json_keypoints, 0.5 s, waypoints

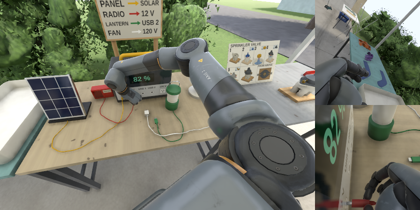R 637 -184 48, 55 1 -84, -63 -65 -42, 1, tips 16 32 107, 25 54 109, 6 45 63, -14 43 56. L 268 518 418, 90 -36 -25, -33 -93 15, 96, tips 17 13 122, 29 -106 123, 6 -107 125, -18 -107 121. Base. Head -32 46. Camera 118 -42 539, 59 -36 -72, -53 -85 0
{"right": {"points": [571.5, -185.5, 148.9, 643.7, -177.4, 52.8, 630.5, -190.8, 44.1], "thumb": [15.7, 32.2, 107.5], "index": [24.5, 53.8, 108.8], "middle": [5.6, 45.0, 63.1], "ring": [-13.6, 43.3, 56.0]}, "left": {"points": [160.2, 561.8, 448.6, 248.4, 464.2, 427.2, 287.2, 572.0, 409.5], "thumb": [16.8, 12.6, 122.0], "index": [29.1, -105.9, 123.5], "middle": [5.6, -106.9, 124.6], "ring": [-18.0, -107.0, 121.0]}, "base": [0.0, 0.0, 0.000], "head": [-0.556, 0.808]}

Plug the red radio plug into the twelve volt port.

{"right": {"points": [575.0, -187.3, 148.7, 647.0, -179.3, 52.5, 634.3, -192.3, 44.1], "thumb": [19.4, 45.4, 101.8], "index": [23.5, 41.7, 101.2], "middle": [5.6, 45.1, 63.0], "ring": [-13.4, 43.4, 56.1]}, "left": {"points": [160.1, 561.6, 448.6, 248.3, 464.0, 427.3, 287.1, 571.8, 409.6]}}
